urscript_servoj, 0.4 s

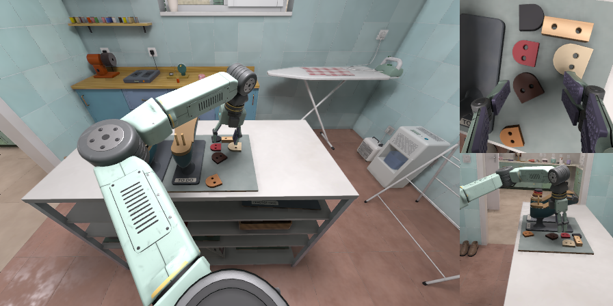R joints -48 107 81 94 87 102 -59, 772 33 954, 13 21 -97, 22 -96 -18, 72. Torso joints 605. Camera 240 2 1343, 75 2 -66, 2 -100 0
servoj([-0.8293, 1.8627, 1.4056, 1.6493, 1.5101, 1.7750, -1.0374])
rq_move(102)
set_torso([0.605])

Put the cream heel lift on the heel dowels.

servoj([-0.7216, 1.7819, 1.4229, 1.4305, 1.4466, 1.7526, -0.7474])
set_torso([0.604])
